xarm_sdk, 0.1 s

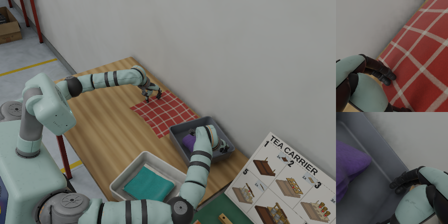R 732 -265 871, 0 1 -100, 99 -13 0, 68, tips 13 -1 105, 18 79 105, 3 79 105. L 757 187 832, 1 0 -100, -100 6 -1, 50, tips 12 -8 104, 18 -71 106, 4 -71 105. Base. Camera 48 -653 1784, 51 52 -68, 77 -63 10
right.set_servo_cartesian([731.5, -264.7, 871.4, -180.0, -0.4, 82.7])
right.set_gripper_position(713)
right.move_thumb(13.2, -0.9, 104.6)
right.move_index(18.1, 79.2, 105.2)
right.move_middle(3.4, 79.3, 105.1)
left.set_servo_cartesian([756.9, 187.0, 832.3, -179.7, 0.3, -93.2])
left.set_gripper_position(525)
left.move_thumb(11.5, -8.4, 104.1)
left.move_index(17.8, -70.8, 105.5)
left.move_middle(3.6, -70.9, 105.0)
base.move(0.0, 0.0, 0.0)

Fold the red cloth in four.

right.set_servo_cartesian([733.3, -260.4, 893.4, -180.0, -0.4, 82.7])
right.set_gripper_position(610)
right.move_thumb(12.1, 4.1, 104.8)
right.move_index(18.1, 74.3, 105.3)
right.move_middle(3.4, 74.4, 105.1)
left.set_servo_cartesian([756.8, 187.6, 829.7, -180.1, 0.4, -93.1])
left.set_gripper_position(534)
left.move_thumb(12.5, -7.4, 105.1)
left.move_index(17.9, -70.6, 105.6)
left.move_middle(3.1, -71.6, 105.2)
base.move(0.0, -0.1, 0.0)
